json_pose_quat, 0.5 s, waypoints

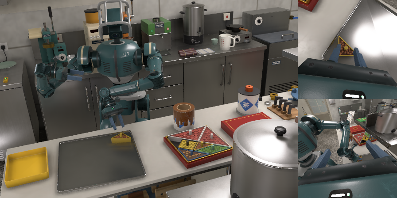R 431 -154 385, -13 96 -24, 98 16 10, 110. L 484 33 90, 53 36 -77, 57 -82 1, 40. Base. Camera 2067 320 1008, -90 -6 -43, -4 100 -6
{"right": {"position": [0.431, -0.154, 0.385], "rotation": [0.444, -0.486, -0.618, -0.429], "gripper": 0.110}, "left": {"position": [0.484, 0.033, 0.090], "rotation": [0.098, -0.898, -0.282, -0.323], "gripper": 0.040}, "base": [0.000, 0.000, 0.000]}

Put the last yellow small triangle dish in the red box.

{"left": {"position": [0.496, 0.043, 0.051]}}
